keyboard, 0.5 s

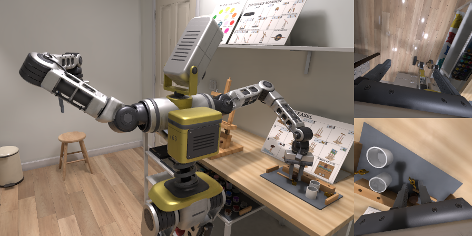R 557 566 983, 0 100 0, -96 0 26, 27. L -433 283 1037, 0 100 0, 85 0 53, 110. Base. Camera 612, 1 29 96, 100 -3 0

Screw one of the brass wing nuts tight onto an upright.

R> d1 f22 s1 q1
